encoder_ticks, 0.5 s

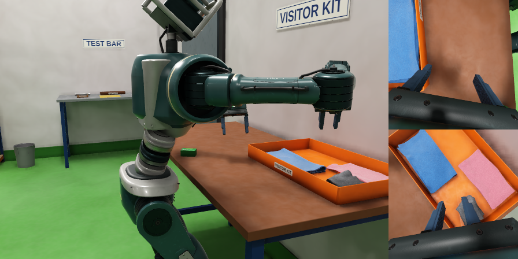R joints 90 44 -83 94 -87 71 -14, 547 -135 221, 25 37 -89, 89 -44 7, 36. L joints 74 71 -79 117 -79 77 -64, 377 240 139, -6 -36 -93, -96 29 -5, 89. Torso joints 412. Base. Camera -249 -1028 434, 32 93 -20, 95 -32 -1
3075,2543,1102,3114,1063,2852,1883,36,2893,2857,1154,3384,1154,2922,1321,89,412,0,0,2048

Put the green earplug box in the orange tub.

3100,2648,1114,3244,1058,2853,2066,36,2813,3084,1129,3435,1199,2913,1055,101,412,0,0,2048
